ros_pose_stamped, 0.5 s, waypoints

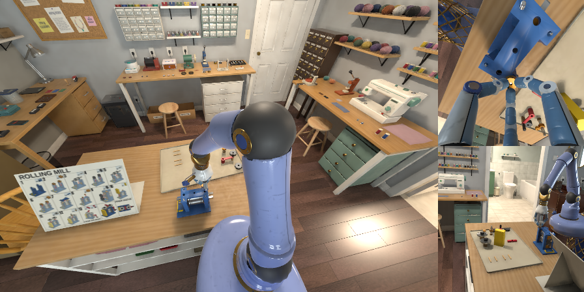R 389 145 150, 0 1 -100, 99 11 0, 11, tips 0 -13 143, 13 8 144, -11 6 143. Base. Camera 19 137 784, 69 -12 -72, -17 -98 0
pose: {position: {x: 0.3892, y: 0.1451, z: 0.1500}, orientation: {x: -0.665, y: -0.747, z: -0.003, w: 0.002}}
gripper: {position: 0.0112}
thumb: {thumb_x: 0.0000, thumb_y: -0.0128, thumb_z: 0.1428}
index: {index_x: 0.0132, index_y: 0.0080, index_z: 0.1438}
middle: {middle_x: -0.0113, middle_y: 0.0058, middle_z: 0.1429}
base: {forward: 0.0000, left: 0.0000, turn_left: 0.000}

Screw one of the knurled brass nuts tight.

pose: {position: {x: 0.3866, y: 0.1452, z: 0.1447}, orientation: {x: -0.966, y: -0.257, z: 0.000, w: 0.002}}
gripper: {position: 0.0000}
thumb: {thumb_x: 0.0000, thumb_y: 0.0012, thumb_z: 0.1348}
index: {index_x: -0.0089, index_y: -0.0049, index_z: 0.1278}
middle: {middle_x: 0.0081, middle_y: -0.0047, middle_z: 0.1295}
base: {forward: -0.0001, left: -0.0002, turn_left: 0.000}
